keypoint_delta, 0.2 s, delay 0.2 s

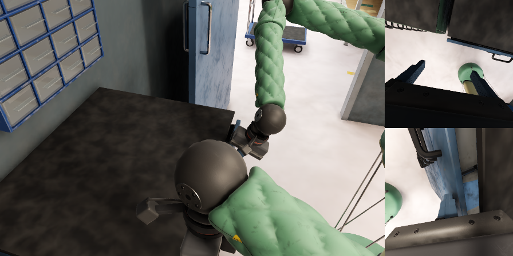R 141 713 712, -40 91 12, -87 -42 27, 0. L 24 483 247, 0 100 0, 29 0 96, 110. Camera 755, 0 63 78, 100 -1 0

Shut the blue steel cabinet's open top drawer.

R476498507499500501500499501 L501499499499501501499501501
